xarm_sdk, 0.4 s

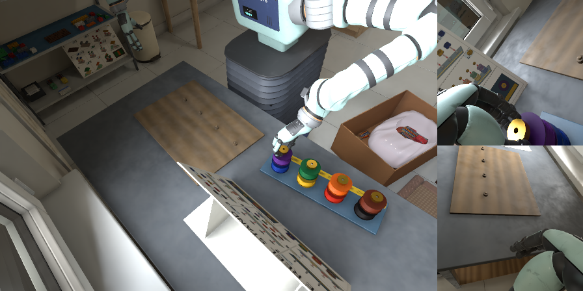R 423 -366 901, -45 -3 -89, 64 69 -34, 81, tips 13 -10 103, 18 89 104, 3 90 105. L 443 383 849, 0 0 -100, -95 30 0, 22, tips 13 -22 104, 21 -56 105, 5 -56 105. Base. Camera 873 618 1500, -38 -47 -80, -72 70 -7
right.set_servo_cartesian([422.8, -366.2, 901.3, -159.0, -17.0, 130.8])
right.set_gripper_position(850)
right.move_thumb(12.6, -10.4, 103.3)
right.move_index(17.8, 89.0, 104.3)
right.move_middle(3.4, 89.7, 105.3)
left.set_servo_cartesian([443.4, 382.8, 849.2, -179.9, 0.2, -107.7])
left.set_gripper_position(228)
left.move_thumb(13.1, -21.6, 104.4)
left.move_index(20.6, -56.1, 105.4)
left.move_middle(4.6, -55.6, 105.3)
base.move(0.0, 0.0, 0.0)

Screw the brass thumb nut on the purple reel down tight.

right.set_servo_cartesian([422.9, -366.1, 901.3, -159.0, -17.0, 130.8])
right.move_thumb(12.6, -10.3, 103.3)
right.move_middle(3.4, 89.6, 105.3)
left.set_servo_cartesian([442.6, 383.3, 848.6, -180.1, 0.2, -73.9])
left.set_gripper_position(298)
left.move_thumb(12.8, -18.0, 104.4)
left.move_index(21.0, -60.2, 105.4)
left.move_middle(4.6, -59.4, 105.5)
